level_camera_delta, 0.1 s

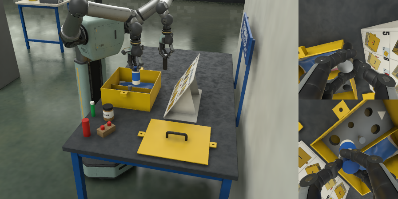R -74 667 1559, -1 100 1, -70 -1 72, 25, tips 0 -18 144, 23 -6 141, 0 25 147, -23 13 146. L 117 673 1788, 0 100 -1, 86 -1 -52, 24, tips 0 17 144, 23 6 142, 0 -25 147, -23 8 142. Base. Camera 912, 0 49 87, 100 -1 0

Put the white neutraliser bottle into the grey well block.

R501499502500500500485t500519492i500500500m500480494r500490497 L501500502500500500485t500488495i500500500m500521492r500500500 B496489475
